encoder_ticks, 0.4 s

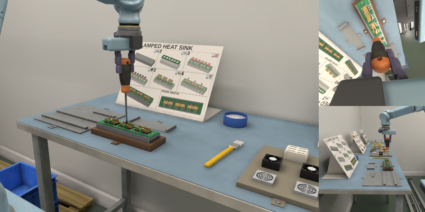R joints 14 10 -5 95 -25 89 62, 473 -128 213, 0 1 -100, -96 28 1, 31. Torso joints 356. Base. Camera -156 -639 335, 81 52 -28, 54 -84 2
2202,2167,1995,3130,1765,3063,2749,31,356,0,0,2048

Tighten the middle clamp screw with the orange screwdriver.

2194,2165,1982,3135,1771,3053,2848,22,355,0,0,2048
